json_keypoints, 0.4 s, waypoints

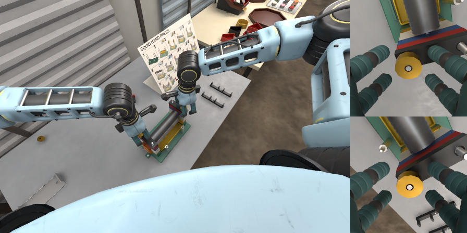R 405 -114 182, 0 0 -100, 99 12 0, 40, tips 19 -28 131, 19 28 131, -19 28 131, -19 -29 131. L 326 83 183, 0 0 -100, -92 -39 0, 40, tips 19 28 132, 19 -28 131, -19 -28 131, -19 28 131. Base. Camera 117 -14 672, 46 -10 -88, -21 -98 0
{"right": {"points": [405.1, -114.4, 302.2, 375.6, -117.9, 182.1, 434.9, -110.5, 182.2], "thumb": [19.0, -27.8, 131.4], "index": [18.6, 28.1, 131.1], "middle": [-18.6, 28.2, 131.3], "ring": [-18.6, -28.6, 131.2]}, "left": {"points": [326.8, 83.1, 302.6, 298.8, 71.2, 182.7, 354.2, 94.7, 182.5], "thumb": [18.7, 28.2, 131.5], "index": [18.6, -28.2, 131.5], "middle": [-18.6, -28.1, 131.1], "ring": [-18.6, 27.9, 131.1]}, "base": [0.0, 0.0, 0.000]}

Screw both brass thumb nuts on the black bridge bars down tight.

{"right": {"points": [412.8, -130.2, 301.3, 389.9, -140.0, 181.3, 435.6, -120.0, 181.3], "thumb": [19.0, -21.8, 131.3], "index": [18.6, 23.1, 131.1], "middle": [-18.6, 23.2, 131.3], "ring": [-18.6, -23.6, 131.2]}, "left": {"points": [315.7, 96.3, 302.3, 296.4, 80.3, 182.4, 334.5, 111.8, 182.3], "thumb": [18.7, 22.2, 131.5], "index": [18.6, -22.2, 131.5], "middle": [-18.6, -23.0, 131.1], "ring": [-18.6, 22.9, 131.1]}}
